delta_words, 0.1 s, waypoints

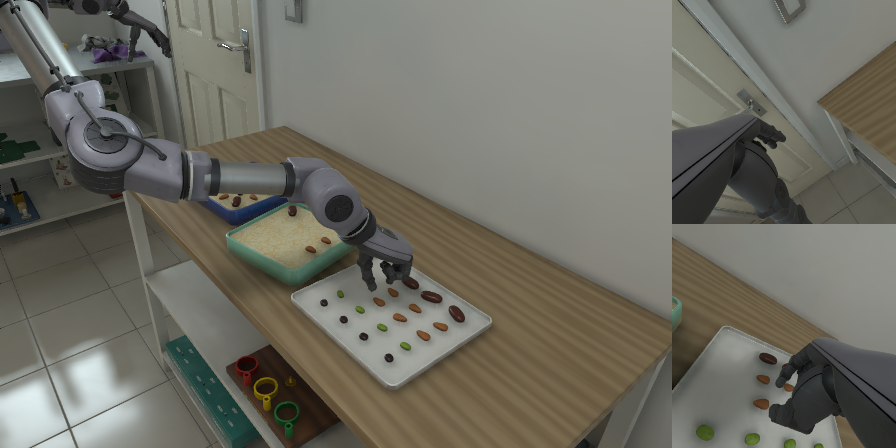R 88 554 732, 0 100 0, 93 0 36, 11, tips 15 28 125, 22 65 126, 5 43 74, -11 40 66, -27 38 59. L -573 363 1620, 0 100 0, -80 0 -60, 96, tips 15 12 123, 26 -105 124, 5 -106 125, -16 -106 122, -40 -102 103. Base. Camera 613, 0 51 86, 100 -1 0

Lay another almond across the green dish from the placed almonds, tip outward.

R left 1 tipaway 0 close 1t500500500i500499500m500500500r500500499l500500499 L right 0 B500500500
